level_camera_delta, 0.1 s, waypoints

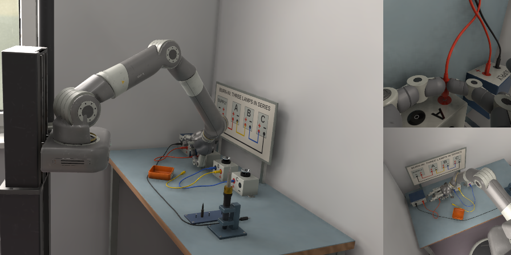R 54 647 2021, -29 72 63, -30 -69 66, 1, tips 0 -15 158, 30 95 176, 0 9 161, -30 95 176. Camera 1487, 2 24 97, 100 -7 0

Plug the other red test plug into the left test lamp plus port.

R509499503500501500499t500518487i500501499m500471478r500500500
